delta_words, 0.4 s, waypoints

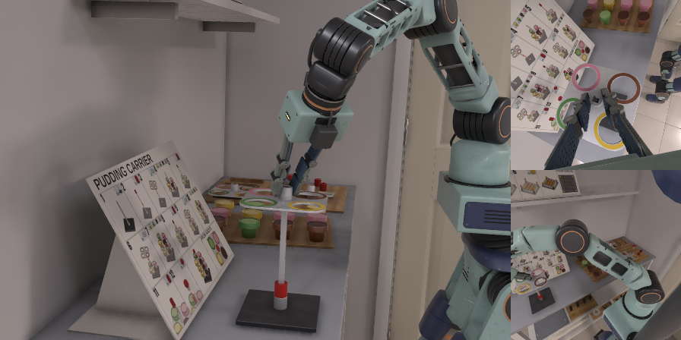R 63 229 1004, -23 83 50, 92 2 39, 23. Base. Camera 474, 1 20 98, 100 -3 0

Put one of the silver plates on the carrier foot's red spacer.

R down 83 close 10 B500500500
